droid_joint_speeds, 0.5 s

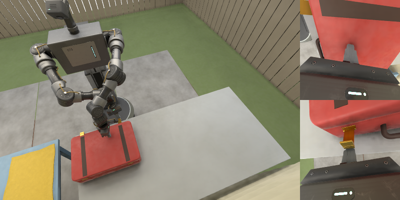R joints 73 -11 -112 84 -58 -51 -5, 499 112 66, 58 18 -80, 11 -98 -14, 0. L joints 89 -8 -119 53 -62 7 56, 637 20 131, 17 0 -99, 97 -17 17, 0. Torso joints 806. Base. Camera 1119 200 1146, -55 16 -82, 32 95 -3

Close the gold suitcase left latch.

[0.07, 0.02, 0.08, 0.04, -0.11, 0.04, 0.04, 1.00, 0.00, 0.00, 0.00, 0.00, 0.00, 0.00, 0.00, 1.00, 0.000, 0.000, 0.000, 0.000]
